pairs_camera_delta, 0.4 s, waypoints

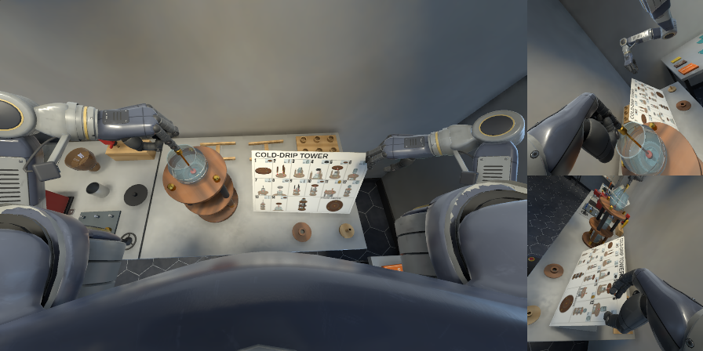R 352 -28 577, -5 39 92, -95 -29 7, 33, tips 15 23 124, 24 70 125, 7 70 125, -10 40 66, -22 39 59. L -212 -67 446, 34 28 90, -89 41 21, 0, tips 21 -44 81, 17 -50 125, 6 -44 74, -10 -40 67, -22 -39 60. Base. Head -3 66. Camera 828, 0 -41 -91

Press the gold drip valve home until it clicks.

R: position x=-1 y=-1 z=+0 rotation rx=-0.1 ry=+0.1 rz=+0.0 grip=+1 thumb thumb_x=+0 thumb_y=+0 thumb_z=+0 little little_x=+0 little_y=+0 little_z=+0 | L: position x=-1 y=+2 z=+4 rotation rx=-0.5 ry=-0.8 rz=+0.5 thumb thumb_x=+1 thumb_y=+0 thumb_z=+0 index index_x=+1 index_y=+4 index_z=-2 middle middle_x=+0 middle_y=+0 middle_z=+1 ring ring_x=+0 ring_y=+0 ring_z=+0 little little_x=+0 little_y=+0 little_z=+1 | base forward=+0 left=+0 turn_left=+0.0
